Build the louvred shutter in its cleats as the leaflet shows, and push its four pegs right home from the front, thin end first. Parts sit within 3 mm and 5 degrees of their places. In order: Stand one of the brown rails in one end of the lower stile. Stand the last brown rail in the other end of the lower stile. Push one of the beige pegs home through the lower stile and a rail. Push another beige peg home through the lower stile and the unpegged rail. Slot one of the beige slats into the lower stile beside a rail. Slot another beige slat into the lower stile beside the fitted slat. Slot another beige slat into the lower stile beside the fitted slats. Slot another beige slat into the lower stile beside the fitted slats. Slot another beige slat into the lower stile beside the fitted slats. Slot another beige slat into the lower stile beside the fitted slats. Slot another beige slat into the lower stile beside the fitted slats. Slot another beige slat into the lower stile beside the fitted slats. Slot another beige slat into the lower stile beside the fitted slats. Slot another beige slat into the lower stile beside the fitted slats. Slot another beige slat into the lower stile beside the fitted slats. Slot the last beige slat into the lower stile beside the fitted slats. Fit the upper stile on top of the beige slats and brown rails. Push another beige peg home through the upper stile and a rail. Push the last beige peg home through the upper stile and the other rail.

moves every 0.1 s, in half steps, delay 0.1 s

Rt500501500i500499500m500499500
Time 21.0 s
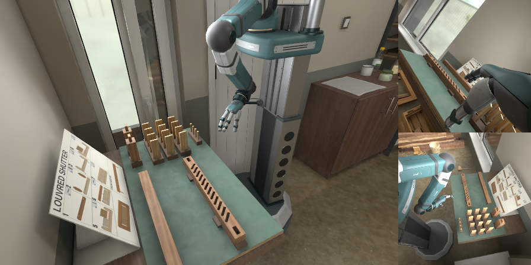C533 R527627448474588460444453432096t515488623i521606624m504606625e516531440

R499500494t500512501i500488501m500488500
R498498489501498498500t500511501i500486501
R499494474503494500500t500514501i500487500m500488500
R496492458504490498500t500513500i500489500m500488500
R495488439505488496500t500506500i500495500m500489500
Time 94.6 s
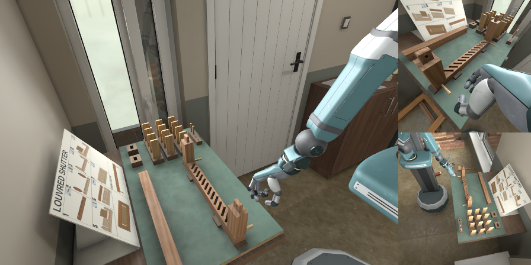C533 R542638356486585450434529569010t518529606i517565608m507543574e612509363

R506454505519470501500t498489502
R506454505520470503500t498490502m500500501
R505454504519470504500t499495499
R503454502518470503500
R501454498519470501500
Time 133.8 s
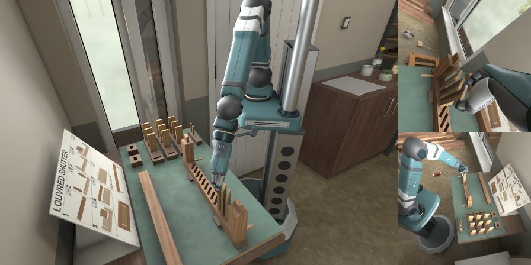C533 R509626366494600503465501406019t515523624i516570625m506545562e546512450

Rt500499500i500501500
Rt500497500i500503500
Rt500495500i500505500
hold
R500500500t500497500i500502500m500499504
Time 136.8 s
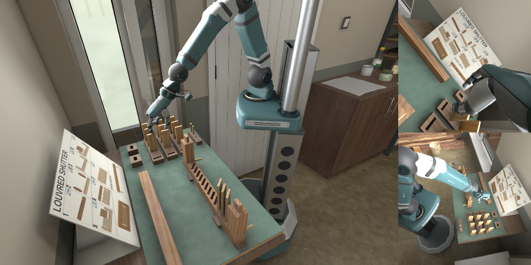C533 R451614435496600508416500446028t515517624i515577625m506543574e536504479

R440522575500516503500
R455544554500512503500
R472562534502506501500
R487566518
R495558506
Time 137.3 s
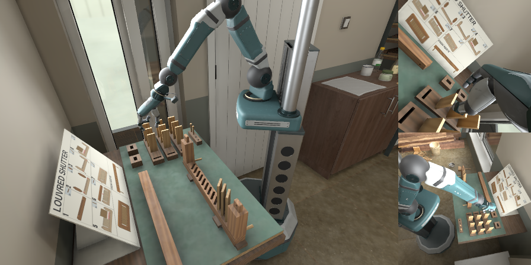C533 R438623451496600509410500457028t515517624i515577625m506543574e525509481

R499540504
R500524503
R500512500
R500504500
hold
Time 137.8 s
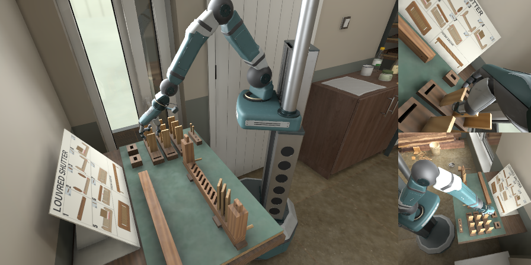C533 R437632451496599510409500457028t515517624i515577625m506543574e519513479

hold
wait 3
Rt500511500i500489500
hold
Rt500502500i500499500
Rt501505499i501497499m500500499
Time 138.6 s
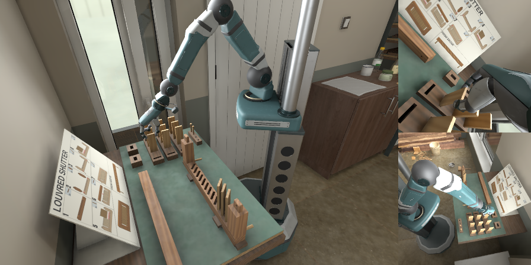C533 R437632452496599510410500457020t515522625i515572625m506543574e519513479

Rt501509498i501492498m500500497
hold
R500496500i500491498m500500497
R500488500t500508498m500500497
R500474500m500500497
R502458501m500500497
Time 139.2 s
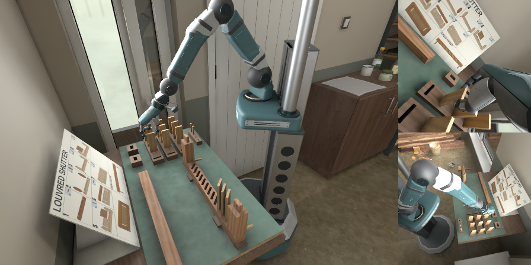C533 R437631451496599510410500457018t515524624i515570625m506544569e520513479

R501446498
R504438495m500500497
R509446482500496500500
R518464461500492500500m500500497
R528482441500486500500
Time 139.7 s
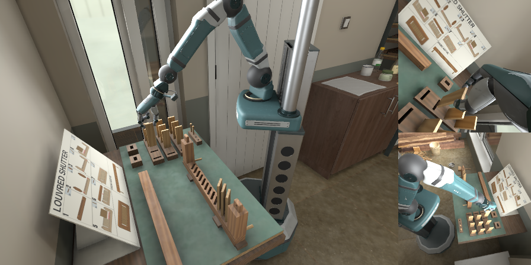C533 R439617449495599509410500455018t515524624i515570625m506544565e528507482

R538494424500482500500
R547500413498480499500i502491499m500501499
R554500410498480499500
R561500411498478499500
R568498414498478499500
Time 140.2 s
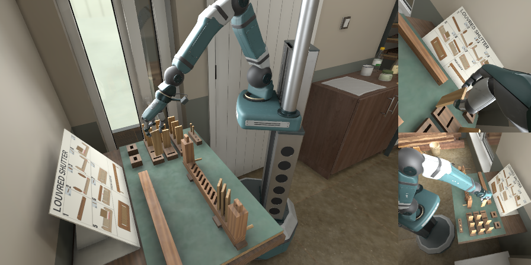C533 R450616428494599508420500441018t515524624i516570625m506544563e533506477

R573498417498478499500
R576500420498478499500
R577502422498478499500
R577500422498478499500
R580500422500476500500
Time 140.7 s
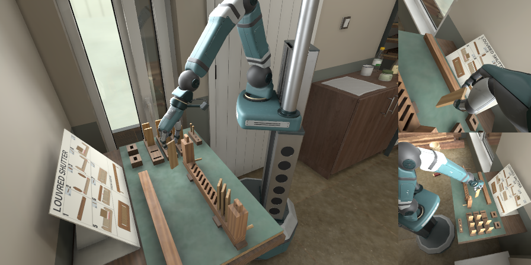C533 R469615407493600506434500425018t515524624i516570625m506545563e539505471

R580500422500476500500
R581500423498478499500
R583500424498478499500
R582500426500478497500
R581498428500480497500
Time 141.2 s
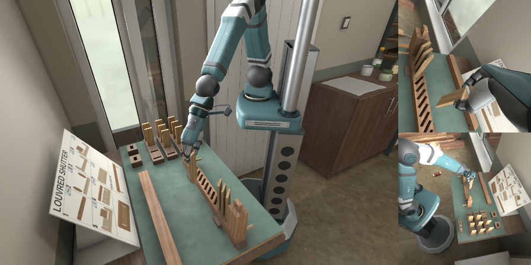C533 R490615387491600505451500413018t515524624i516570625m506545563e544505466

R573500435498482499500
R563502445498484499500
R549508457500488500500
R532522474500492500500
R518526486
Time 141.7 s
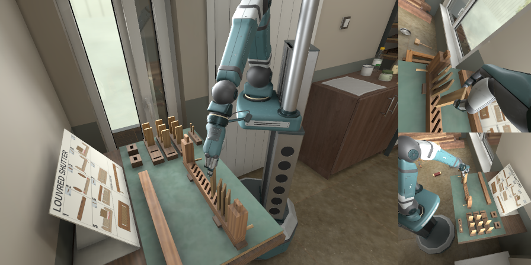C533 R505617372491600504465500406018t515524624i516570625m506545563e548507459

R508522493
R504514498
hold
hold
R500500500500500500500
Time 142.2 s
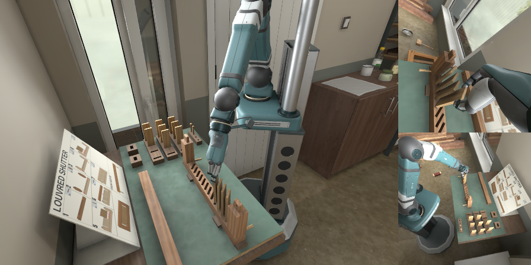C533 R507621371492600503465500406018t515524624i516570625m506545563e547509456

hold
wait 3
R499504502
R499510502
R500512500
R500512500
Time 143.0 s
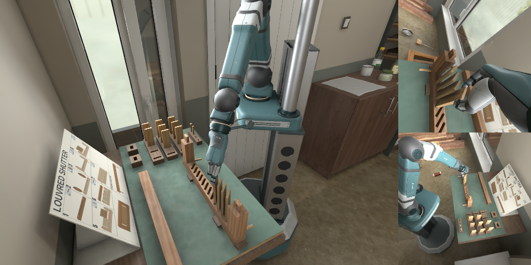C533 R506622371492600503465500406018t515524624i516570625m506545563e547509455

R500512500499500502500t502509499
R502512501499498502500
R503510502
R503508502
hold
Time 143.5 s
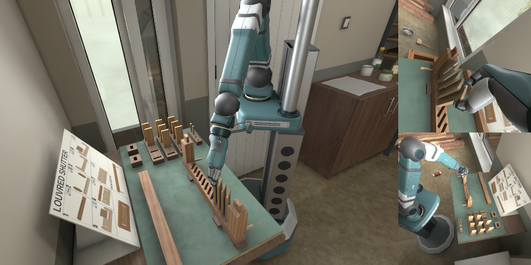C533 R507625371491600503466500406018t516524625i516570625m506545563e546510454

R500502500
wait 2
Rt500507499i500494499
Rt500502500i500498500
Rt500499500i500501500
Rt500497500i500503500
Rt500495500i500505500
R500500500499500502500t500493500i500506500m500499505
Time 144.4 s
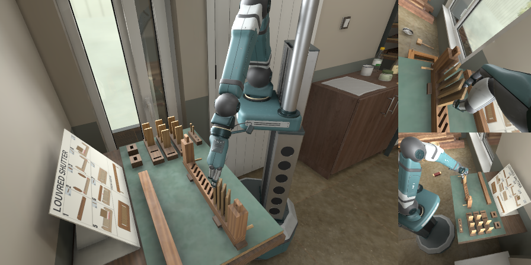C533 R507626371491600503466500406021t516522625i515572626m506545563e546511453

Rt500496500i500504500m500500506
Ri500501500m500500506
Rm500500506
R500492500m500499505
R500484500
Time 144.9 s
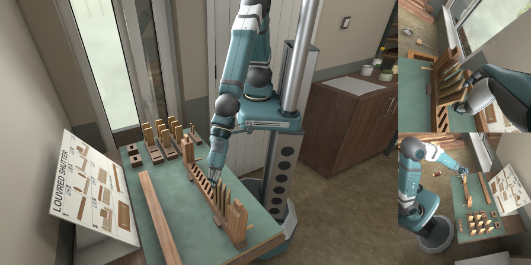C533 R507626371490600502466499406029t516517625i515577626m506544570e546510453

R500468503
R499454504
R491452516500504500500
R480458530500506500500
R468474551500510500500
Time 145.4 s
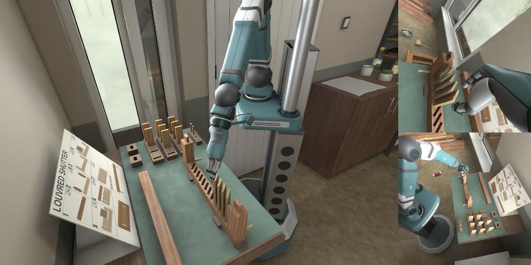C533 R506617373490600502465499406028t516517625i515577626m506543574e548507459

R457490568500516500500
R449498579501518498500
R444500586503520500500
R442500589502520501500
R441500591502522501500
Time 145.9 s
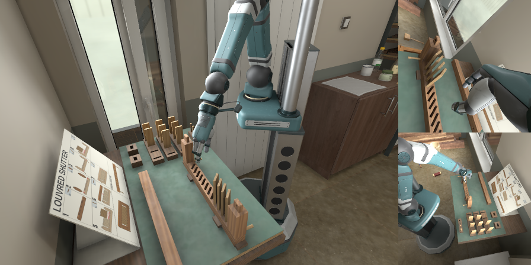C533 R495614391491600504452499412028t516517625i515577626m506543574e549503470

R440500592502522501500
R440500592502524501500
R440500592502524501500
R440500592502524501500
R438500594502524501500
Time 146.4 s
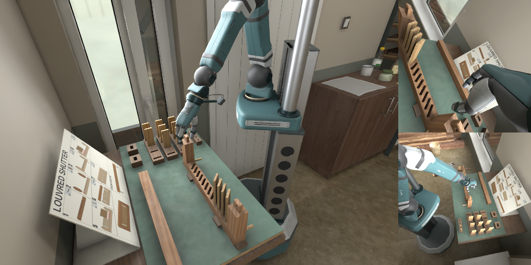C533 R481613414492599506435499424028t516517625i515577626m506543574e549501478

R438500594502526501500
R440500595502526501500
R440500595502524501500
R440500595502524501500
R441502593502524501500
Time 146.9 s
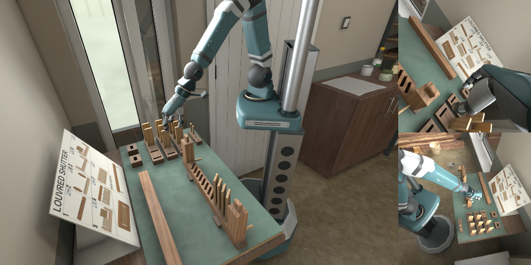C533 R466614438493599508419499441028t516517625i515577626m506543574e547500484

R446512584502522501500
R455528571502518501500
R469550552503512500500
R482564531502506501500
R491562516
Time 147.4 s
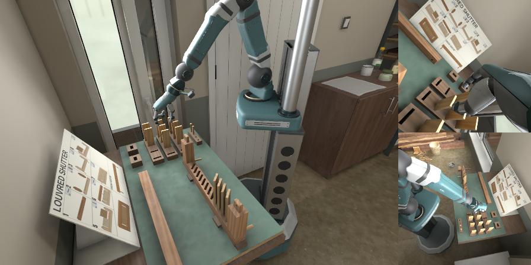C533 R454620457495599510410500457028t516517625i515577626m506543574e538503485

R497552508
R500538503500500500500
R499524502
R500510500
hold
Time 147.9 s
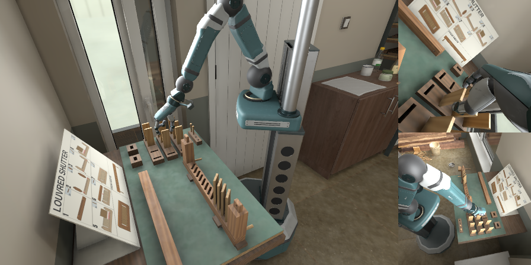C533 R453632459495599510409499458028t516517625i515577626m506543574e528507483

hold
hold
hold
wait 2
Rt500512500i500489500
Rt500505499i500495499
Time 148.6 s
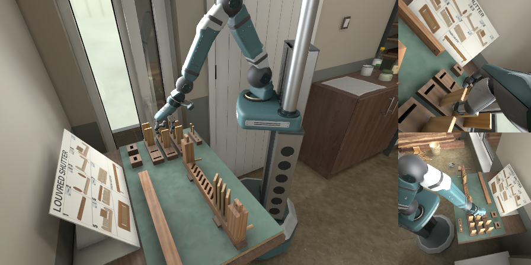C533 R453632459495599510409499458028t516517625i515576626m506543574e528507483

Rt500504500i500496500
Rt500502499i500497499
Rt500507499i501492499m500500499
Rt500511498i501489498m500500497
R499496502
R499488502m500500497
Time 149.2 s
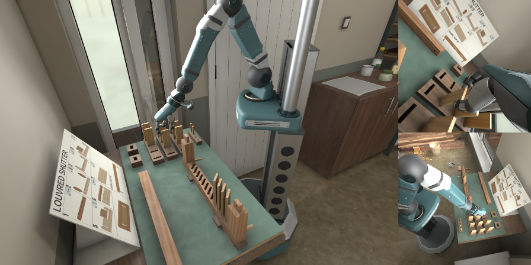C533 R453632459495599510409499458018t515523624i515570625m506543572e528507483

R500474500m500500497
R502458501t501510498m500500497
R501444498
R503438492500498500500m500500497
R508446479500494500500
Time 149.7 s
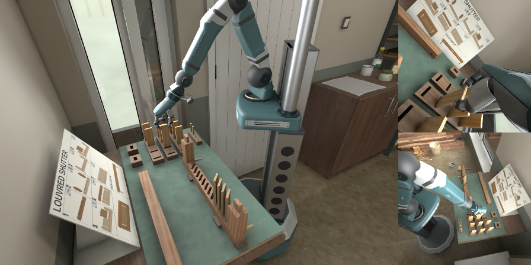C533 R453624459494599510409499458018t515523624i515570625m506543568e535504485

R515466456500488500500
R523484432501484498500t501509498m500501497
R528494414500480500500
R537500403500476500500
R542500399500474500500
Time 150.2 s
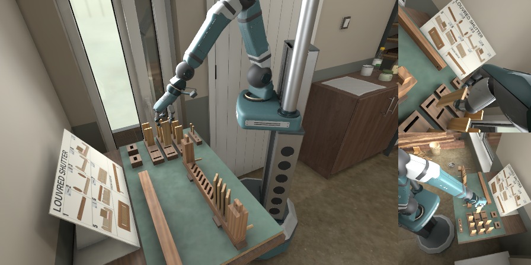C533 R457615445493599510415499447018t515523624i515570625m506544564e542502483

R544500396498476499500
R547500396498476499500
R550500398498476499500
R552502399500476500500
R555500399500476500500
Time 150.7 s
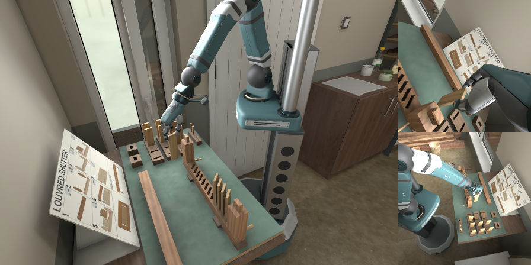C533 R468615419491599508430500429019t515523624i515570625m506544563e542503476

R558500401498476499500
R564500406497476500500
R572500412497476500500
R581500420498476499500
R585500428498478499500
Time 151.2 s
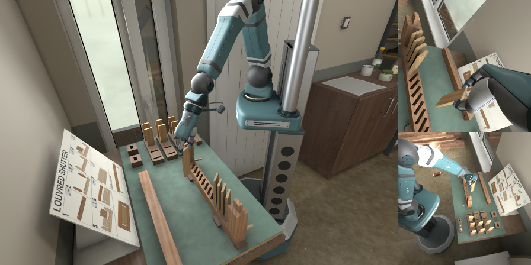C533 R484615394489599506448500415019t515523624i515570625m506544563e544505468

R581500438498480499500
R572500446500482500500
R555508459500486500500
R537522473498492499500
R521528485498496499500
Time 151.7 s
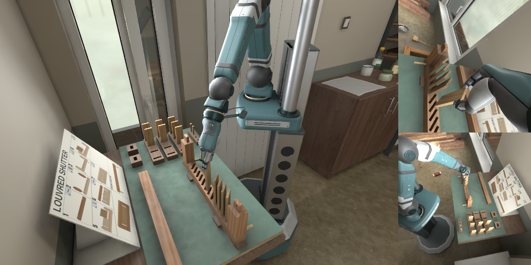C533 R502616379489599504464500407019t515523624i515570625m506544563e548505463

R509524494
R504514498
R503506500
hold
hold
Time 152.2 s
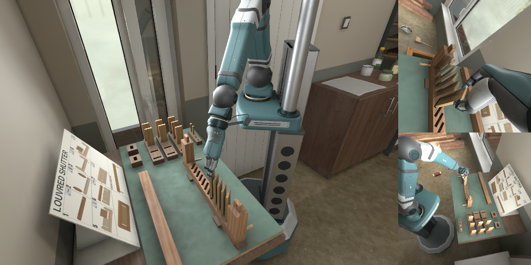C533 R504621377489599503465499406019t515523624i515570625m506544563e547507459

hold
hold
hold
hold
R498504499
R498510499
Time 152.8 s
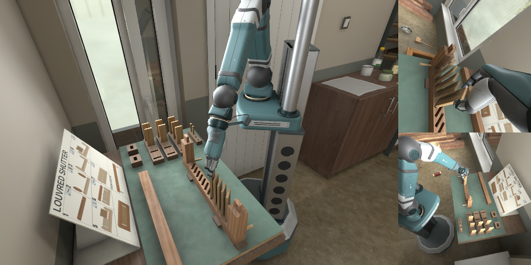C533 R504621377489599503465499406019t515523624i515570625m506544563e547507459

R498512499
R500514500
R502514501
R502512501
R500510500
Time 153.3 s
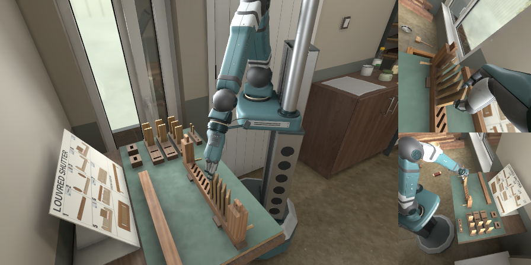C533 R504624377489599503465499406019t515523624i515570625m506544563e546509457

R499508502
hold
R502502501500498500500
hold
R500502500
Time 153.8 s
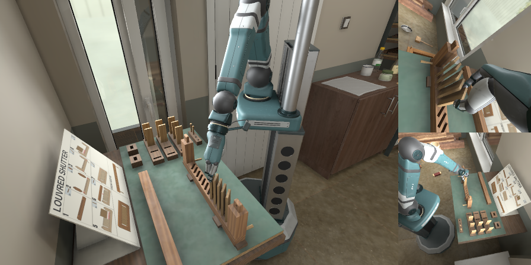C533 R504626377489599503466499406019t515523624i515569625m506544563e546509456

R500502500500500500500t501507499i501493499m500501500
Rt500502500i500498500m500501500
Rt500499500i500501500m500499500
Rt500497500i500503500m500499500
Rt500495500i500505500
Rt500494500i500506500m500499505
Rt500496500m500499507
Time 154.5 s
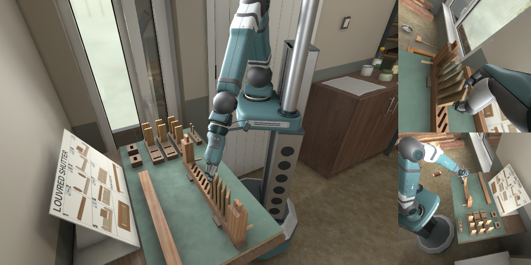C533 R504626377489599503466499406025t515519624i515574626m506544563e546509456

Rt500499500i500502500m500499507
Rm500501506
R499492502m500501504
R499482502
R499466502
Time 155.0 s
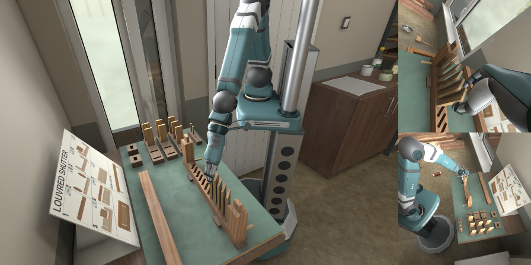C533 R504625377488599503466499406028t515517624i515577626m506544573e546509456

R499452504m500500501
R493452520500504500500
R484458538500508500500
R473476560500512500500
R466490577500514500500
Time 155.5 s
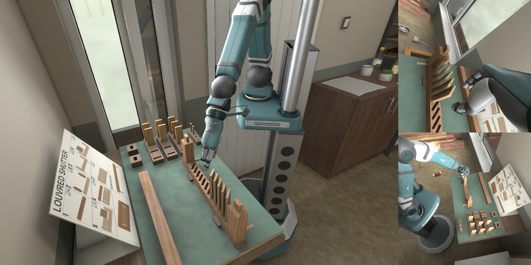C533 R502614383489599503462499407028t515517624i515577626m506544574e549504465

R461498590502518501500
R458500598503520500500
R455500601503522500500
R455500601502522501500
R455500601502524501500
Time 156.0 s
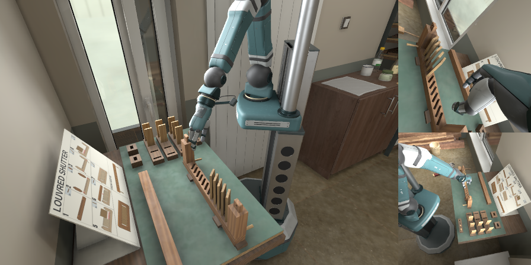C533 R492613407490599506446499416028t515517624i515577626m506544574e552500477

R454500603502526501500
R453500604502526501500
R453500604503528500500
R453500604503528500500
R452500606502528501500
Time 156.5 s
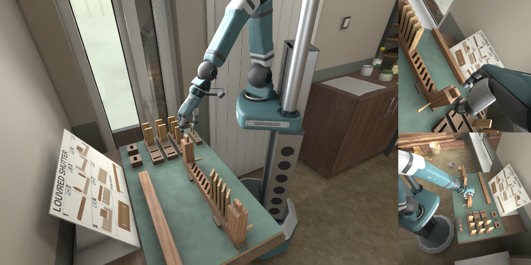C533 R482613434492599509427500431028t515517624i515577626m506544574e555498486

R453500607502530501500
R455502606502530501500
R459512596503526500500
R464526583503522500500
R472546561502516501500
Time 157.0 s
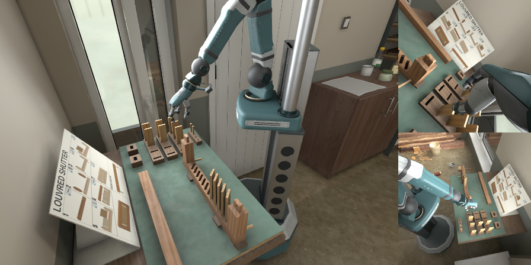C533 R471615459494599511412500452028t515517624i515577626m506544574e555498490

R483564540502510501500
R492564521
R497556510
R498540506
R499524504
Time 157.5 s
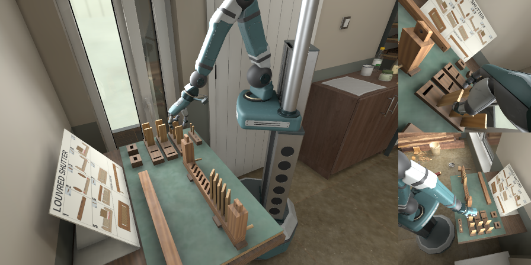C533 R468630466495599512409500458028t515517624i515577626m506544574e541502487

R500510503
R500502500
hold
R500500500
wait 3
Rt500511500i500488500
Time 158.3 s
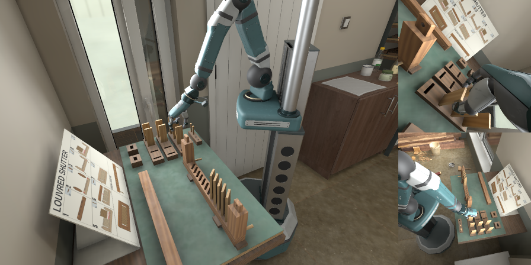C533 R468632466494599512409500458028t515517624i515577626m506544574e537503486

Rt500504500i500495500
Rt500503500i500496500
Rt500501499i501496499
Rt500506499i501491499m500500499
Rt500510498i501488497m500500497
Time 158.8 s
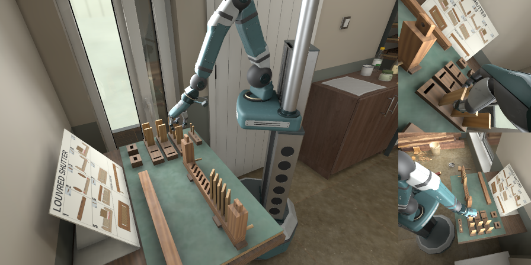C533 R468632466494599512409500458021t515522624i515571626m506544574e537503486

R500496500t501510498i501490498
R500488500t501511498m500500497
R500474500t501510498m500500497
R500458500m500500497
R500444497m500500497
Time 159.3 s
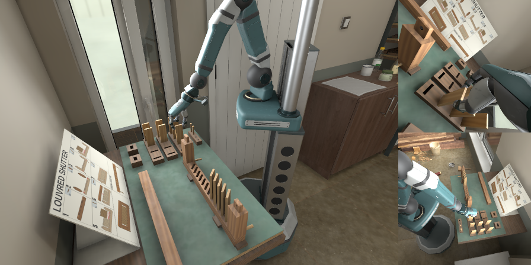C533 R468630466494599512409500458019t515522624i515569625m507544570e540502487

R500438493500498500500
R497446478500494500500m500500497
R490466456500488500500
R485484429500484500500m500500497
R482496410500480500500
